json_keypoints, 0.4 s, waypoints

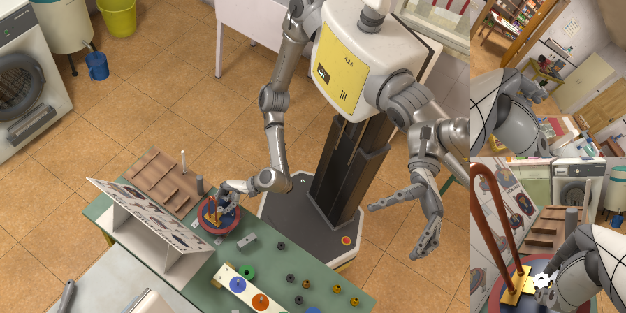R 527 20 871, 57 21 -80, 33 -94 -1, 8, tips 16 33 134, 17 67 135, 7 47 70, -11 45 61. L 396 521 1517, 97 9 -22, 10 -99 5, 104, tips 9 10 133, 25 -112 135, 6 -113 135, -11 -113 131. Base. Camera 890 697 2363, -29 -47 -83, -87 48 3
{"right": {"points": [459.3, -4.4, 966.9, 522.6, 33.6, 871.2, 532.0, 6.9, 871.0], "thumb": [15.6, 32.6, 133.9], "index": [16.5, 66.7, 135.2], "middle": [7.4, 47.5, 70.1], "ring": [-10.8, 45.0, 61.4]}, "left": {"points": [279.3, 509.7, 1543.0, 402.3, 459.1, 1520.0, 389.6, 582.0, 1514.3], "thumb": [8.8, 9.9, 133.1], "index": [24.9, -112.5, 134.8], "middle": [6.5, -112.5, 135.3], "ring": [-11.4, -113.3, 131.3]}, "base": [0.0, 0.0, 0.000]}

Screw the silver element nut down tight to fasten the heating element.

{"right": {"points": [460.6, 0.3, 967.3, 526.7, 31.0, 871.4, 532.4, 11.8, 871.3], "thumb": [16.7, 48.3, 128.8], "index": [19.0, 51.7, 129.7], "middle": [7.3, 47.4, 69.0], "ring": [-10.8, 46.5, 60.5]}, "left": {"points": [281.1, 509.2, 1542.8, 404.1, 458.5, 1519.8, 391.5, 581.4, 1514.2]}, "base": [0.1, 0.3, 0.000]}
